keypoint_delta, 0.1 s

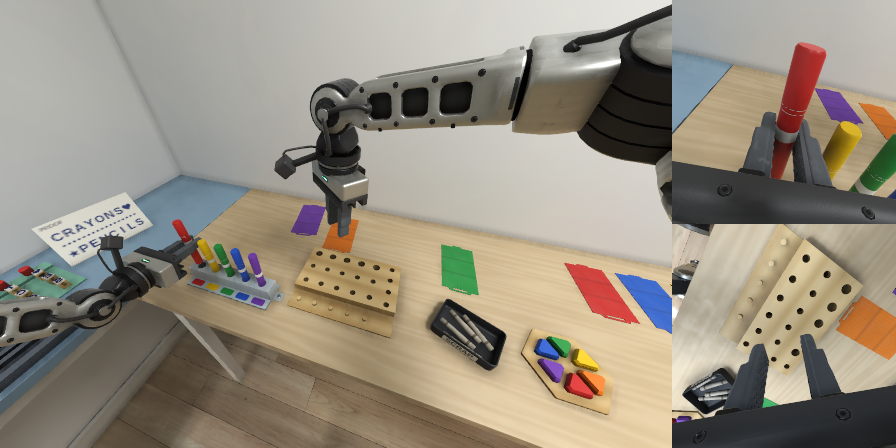R 4 283 336, 0 100 0, -48 0 88, 32. L -356 393 397, 31 16 94, 95 0 -31, 17. Base. Head 5 40. Camera 515, 0 65 76, 100 0 0

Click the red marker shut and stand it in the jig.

R500500500 L501502501483501505515501495 B500500500
